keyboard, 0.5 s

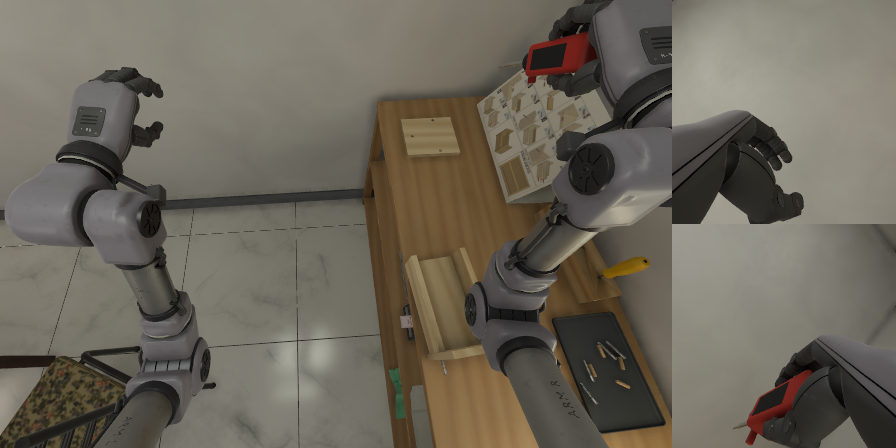R 294 258 361, 4 68 74, -9 -73 68, 35, tips 15 18 125, 22 68 125, 5 68 125, -13 68 122, -31 62 109. L -295 357 362, -4 67 74, -9 74 -67, 36, tips 15 -22 124, 23 -72 125, 5 -72 126, -13 -72 122, -33 -73 110. Base. Head 0 66. Camera 1608, 0 91 41, 100 0 0

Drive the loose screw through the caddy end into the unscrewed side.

R> x15 thumb 1 0 -1 index 0 1 0 ring -1 -1 0 L> x1 B -9 11 -8.8
